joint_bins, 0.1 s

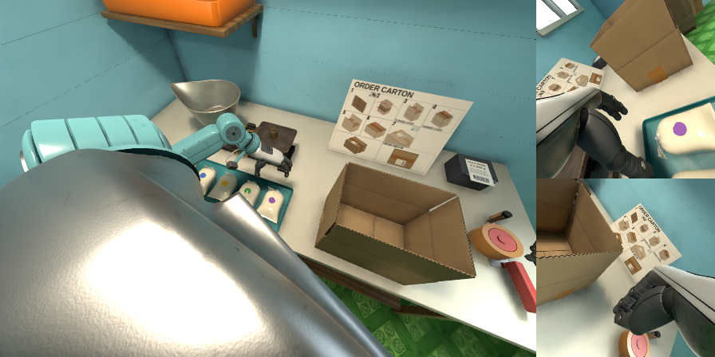R joints 57 44 -42 82 79 -72 -29, 556 -265 240, 0 0 -100, 63 78 0, 0, tips 13 39 123, 21 48 125, 4 49 125. L joints -18 41 14 126 61 -68 -27, 337 315 133, 3 -2 -100, -77 63 -4, 83, tips 15 2 124, 21 -96 125, 4 -96 125. Torso joints 396. Base. Head 49 56. Camera 87 53 641, 37 42 -83, 75 -66 0

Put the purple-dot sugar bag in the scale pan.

128 128 128 128 128 128 128 0 128 128 128 128 128 128 128 128 128 130 131 119 127 136 124 112 222 128 128 128 128 128 128 128 128 128 128 128 128 128 128 128
